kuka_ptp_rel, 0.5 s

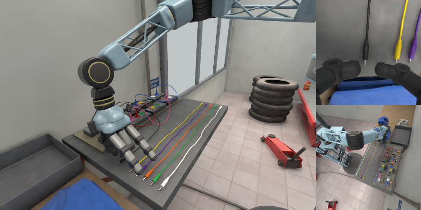R joints 21 77 62 92 -68 64 -107, 708 223 33, -14 3 -99, -97 22 14, 19, tips 0 -23 158, 30 125 157, 0 19 160, -30 124 157. Torso joints 634. Base. Camera 416 526 378, 39 -84 -39, -91 -40 -5

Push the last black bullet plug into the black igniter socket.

PTP_REL {A1 1.39, A2 1.46, A3 -1.11, A4 0.95, A5 -1.98, A6 -1.52, A7 1.16}
GRIP(4.4)
SET_thumb({thumb_x 0.0, thumb_y 4.7, thumb_z 0.4})
SET_middle({middle_x 0.0, middle_y -6.6, middle_z 0.1})
